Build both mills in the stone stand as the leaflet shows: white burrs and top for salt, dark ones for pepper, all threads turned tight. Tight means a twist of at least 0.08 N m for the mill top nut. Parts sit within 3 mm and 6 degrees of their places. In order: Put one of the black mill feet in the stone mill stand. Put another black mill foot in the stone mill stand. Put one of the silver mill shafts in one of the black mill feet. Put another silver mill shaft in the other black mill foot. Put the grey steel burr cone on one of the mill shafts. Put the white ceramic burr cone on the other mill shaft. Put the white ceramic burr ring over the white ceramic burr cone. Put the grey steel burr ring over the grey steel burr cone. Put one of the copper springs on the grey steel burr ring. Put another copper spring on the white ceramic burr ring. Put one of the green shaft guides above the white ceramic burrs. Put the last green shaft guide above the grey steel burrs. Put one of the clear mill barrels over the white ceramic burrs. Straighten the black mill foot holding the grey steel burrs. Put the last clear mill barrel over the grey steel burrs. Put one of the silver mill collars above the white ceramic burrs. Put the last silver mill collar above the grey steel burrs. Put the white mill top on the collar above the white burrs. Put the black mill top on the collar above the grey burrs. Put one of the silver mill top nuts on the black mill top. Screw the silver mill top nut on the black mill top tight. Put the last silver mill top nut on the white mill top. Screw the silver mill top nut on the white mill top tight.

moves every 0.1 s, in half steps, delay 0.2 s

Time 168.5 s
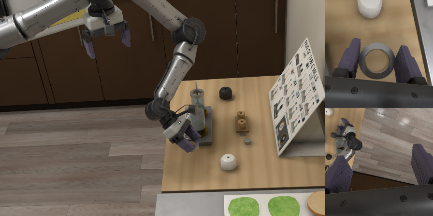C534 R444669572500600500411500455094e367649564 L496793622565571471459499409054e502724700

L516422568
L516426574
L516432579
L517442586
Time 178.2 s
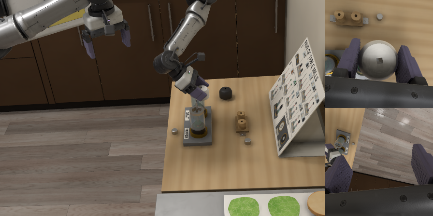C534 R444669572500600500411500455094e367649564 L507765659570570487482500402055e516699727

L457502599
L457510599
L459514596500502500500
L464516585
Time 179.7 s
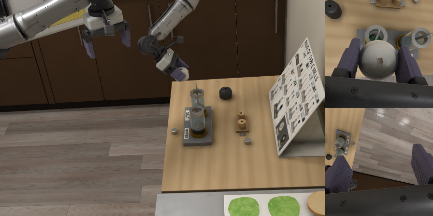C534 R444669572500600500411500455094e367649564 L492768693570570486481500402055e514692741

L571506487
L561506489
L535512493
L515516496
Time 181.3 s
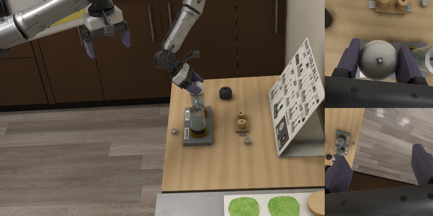C534 R444669572500600500411500455094e367649564 L505786690569571486481500402055e513695738

L500504500
hold
L500500500
hold
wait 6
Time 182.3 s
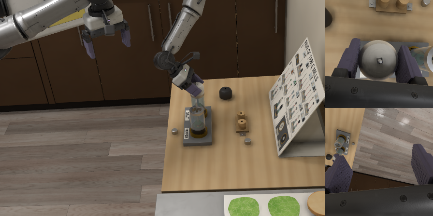C534 R444669572500600500411500455094e367649564 L505786690569571486481500402055e513695738

L500500500500500500523
hold
hold
hold
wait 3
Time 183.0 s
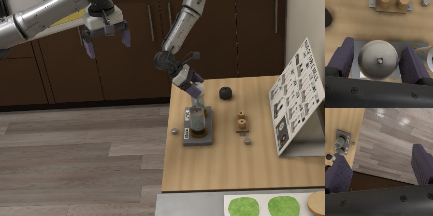C534 R444669572500600500411500455094e367649564 L505786690569571486481500402078e513695738

L488488503
L466470507
L452450525500494500500
L448438545500486500500
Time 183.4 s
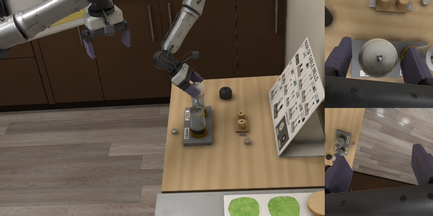C534 R444669572500600500411500455094e367649564 L502783691569571487481500402078e513695739

L467444573500480500500
L498466597500480500500
L532494603500480500500
L557520594500478500500
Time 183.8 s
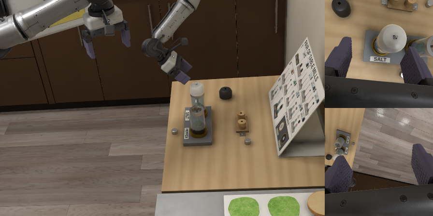C534 R444669572500600500411500455094e367649564 L496773704570571494492500400078e514687743

L575544569500478500500
L584558547501480498500
L588568529500480500500
L586572522500478500500
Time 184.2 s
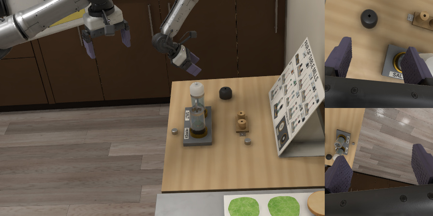C534 R444669572500600500411500455094e367649564 L510780720571571505507500400078e516681744

L586574517500478500500
L585574519502480501500
L575568517502484501500
L563560516500488500500
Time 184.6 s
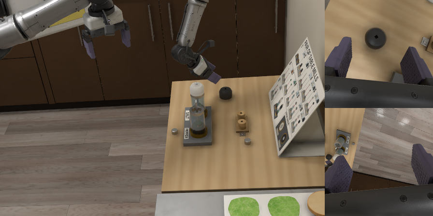C534 R444669572500600500411500455094e367649564 L528796724569571515522500402078e514688743

L538542512
L515518504499498502500
hold
hold
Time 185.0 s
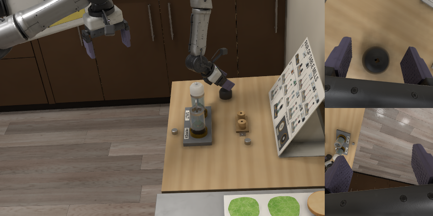C534 R444669572500600500411500455094e367649564 L537804727568571519527500404078e513694742

L500500500
hold
L500506500
L498528499
L497552497
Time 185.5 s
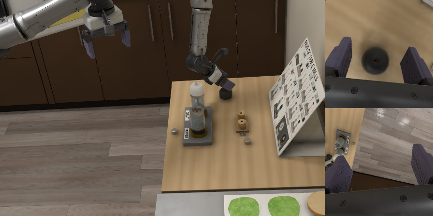C534 R444669572500600500411500455094e367649564 L537804726568571519527500404078e512694742

L495560496
L497552497
L498530499
hold
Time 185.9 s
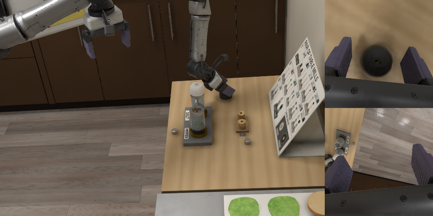C534 R444669572500600500411500455094e367649564 L536814726568571519527500404078e508704739

hold
L500500500500500500467
hold
hold
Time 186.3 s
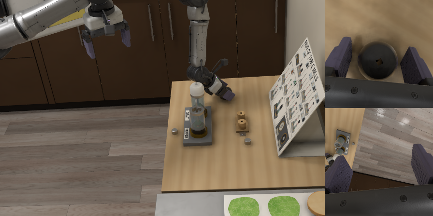C534 R444669572500600500411500455094e367649564 L536817726568571519527500404078e508705739

hold
hold
hold
hold
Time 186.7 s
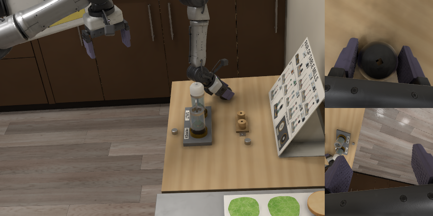C534 R444669572500600500411500455094e367649564 L536817726568571519527500404055e507705739

hold
hold
L500480500500502500500
L499452497500506500500
L496420489501516498500
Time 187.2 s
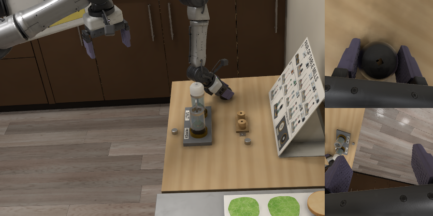C534 R444669572500600500411500455094e367649564 L536816726568571519527500404055e508704739

L487402475501526498500
L475396463500532500500
L466398453500534500500
L460402446500534500500
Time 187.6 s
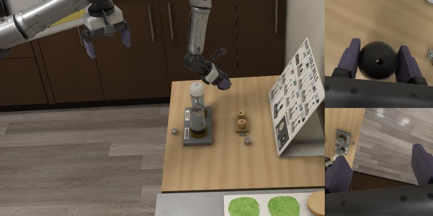C534 R444669572500600500411500455094e367649564 L533797721570571508511500401055e514688743

L457408442500534500500
L453412436500534500500
L449418430500536500500
L442430423500536500500
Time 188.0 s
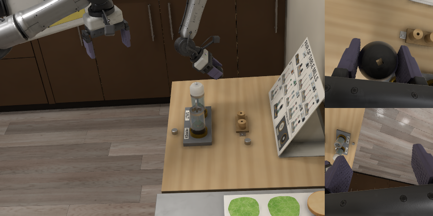C534 R444669572500600500411500455094e367649564 L524778709570571491487500401055e518673743

L436446416498536499500
L430464409498534499500
L427480406500534500500
L424494404500534500500
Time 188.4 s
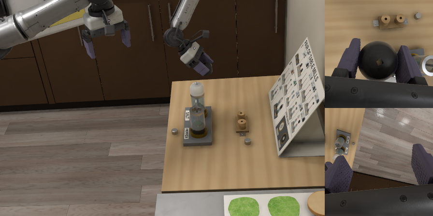C534 R444669572500600500411500455094e367649564 L512766693566571474463500407055e519671742

L426506405498534499500e489578480
L432516414498532499500
L442518427500528500500
L461516453500518500500
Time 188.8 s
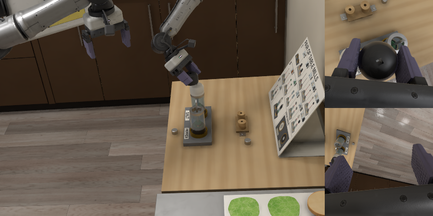C534 R444669572500600500411500455094e367649564 L497767673558570459443500418055e517686739

L483508479
hold
hold
hold
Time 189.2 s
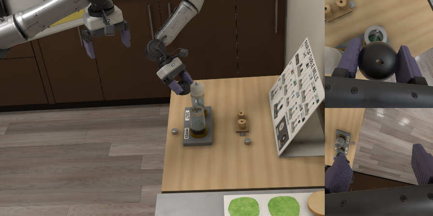C534 R444669572500600500411500455094e367649564 L492769667555570455436500423055e515692737

hold
L522502483502504501500
L544506464501506503500
L557506455499506502500
L547506461500506500500
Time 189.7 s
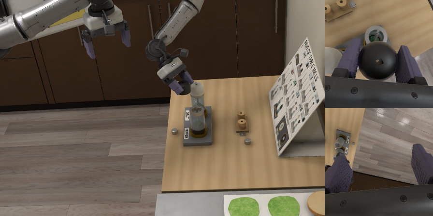C534 R444669572500600500411500455094e367649564 L495769665554571454435501424055e516691736

L527512477
L511516490500502500500
L500520500
L499522502
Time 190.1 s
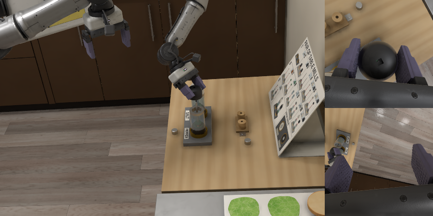C534 R444669572500600500411500455094e367649564 L503771659552571453433500426055e517691735

L499522502
L500522500
L500522500
L498526499
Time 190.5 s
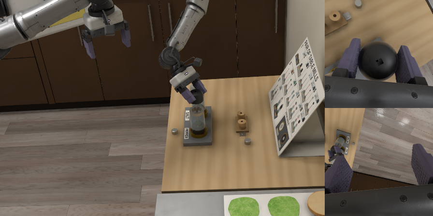C534 R444669572500600500411500455094e367649564 L503776659552571453432500426055e516694734

L498534499
L498540499
L500534500
L499524502
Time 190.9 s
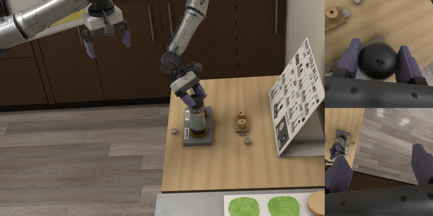C534 R444669572500600500411500455094e367649564 L503782659552571453432500426055e514698733

L499512502
hold
hold
L500500500500500500500
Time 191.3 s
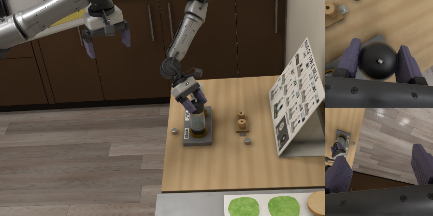C534 R444669572500600500411500455094e367649564 L503786659552571452432500426055e513700733

hold
hold
hold
L500500500500500500523
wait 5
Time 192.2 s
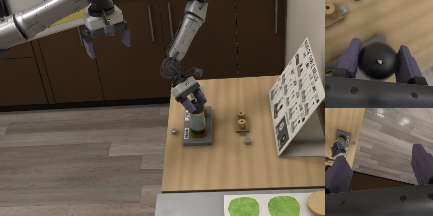C534 R444669572500600500411500455094e367649564 L503786659552571452432500426062e513700733

hold
hold
L497500501
L486486512
L474466526502498501500
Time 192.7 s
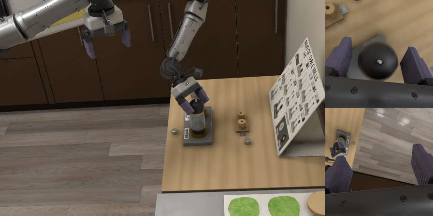C534 R444669572500600500411500455094e367649564 L503786659552571452432500426078e513700733

L480440531508490508500
L500424526513480516500
L538426503517474522500
L570446478518472523500
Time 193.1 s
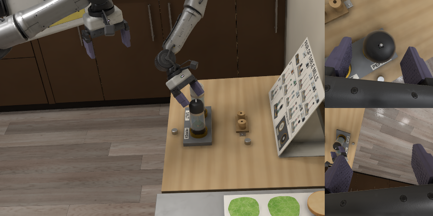C534 R444669572500600500411500455094e367649564 L499775664551576459438500422078e516692736

L591476461518470525500
L596502454515470526500
L591532456512470527500
L582556461512470529500
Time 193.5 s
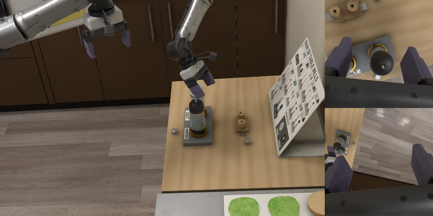C534 R444669572500600500411500455094e367649564 L516769658543588479455500411078e520684732

L571576467512470529500
L563584470510472528500
L558590473508472527500
L555592474505472528500
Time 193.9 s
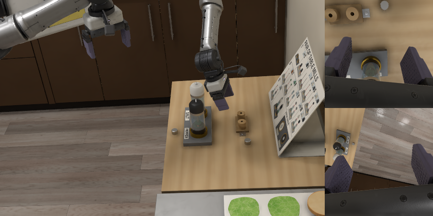C534 R444669572500600500411500455094e367649564 L531783651527596493474500403078e519694723

L552592475503472528500
L550590476503472528500
L537584481501478522500
L521576487500484515500
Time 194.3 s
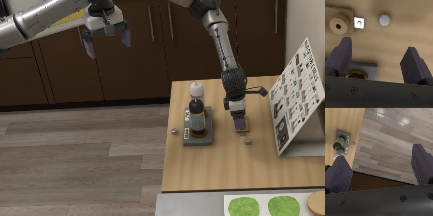C534 R444669572500600500411500455094e367649564 L543802645507600500494500400078e514708707

L508556497501492507500
hold
hold
hold
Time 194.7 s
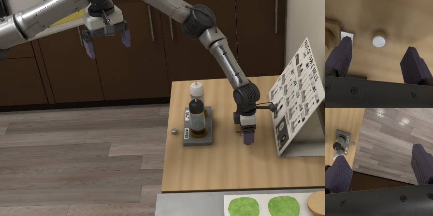C534 R444669572500600500411500455094e367649564 L545813644499600500502500400078e508716696

hold
L500502500
L500500500500500500465
L500500500
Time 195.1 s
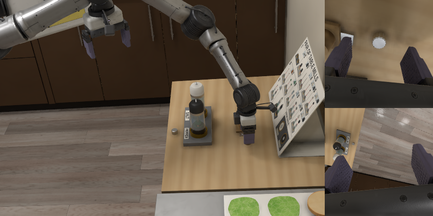C534 R444669572500600500411500455094e367649564 L546813644500600500502500400078e509716696

L500500500
hold
hold
hold
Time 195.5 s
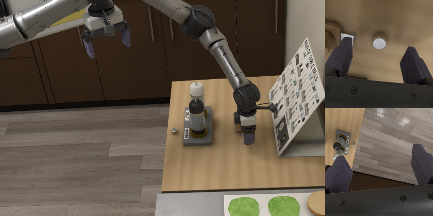C534 R444669572500600500411500455094e367649564 L546813644500600500502500400067e508716696

hold
hold
L500504500
L500520500
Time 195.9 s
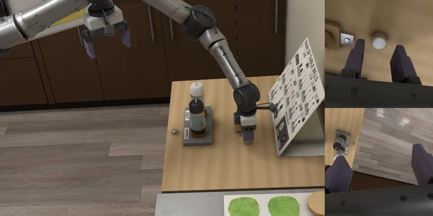C534 R444669572500600500411500455094e367649564 L546813644500600500502500400043e508716696

L498536499
L496542498
L498536499
L499522502
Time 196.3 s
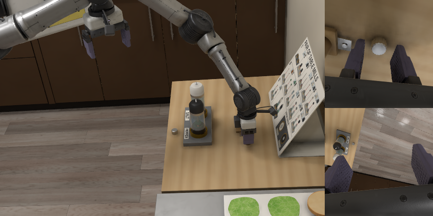C534 R444669572500600500411500455094e367649564 L545819644499600500502500400043e505720691

hold
hold
hold
L500500500500500500471
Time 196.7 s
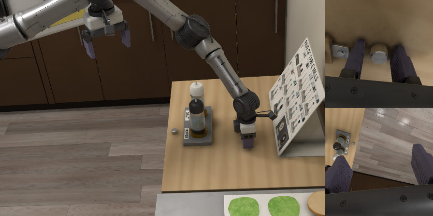C534 R444669572500600500411500455094e367649564 L545822644500600500502500400043e503722688

hold
hold
hold
hold
hold
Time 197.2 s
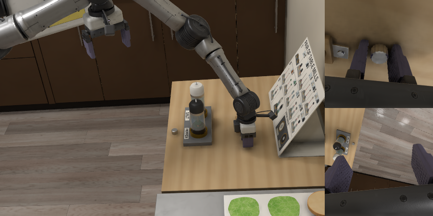C534 R444669572500600500411500455094e367649564 L545822644500600500502500400025e503722688

L500494500
L501476498
L499454493
L487438479
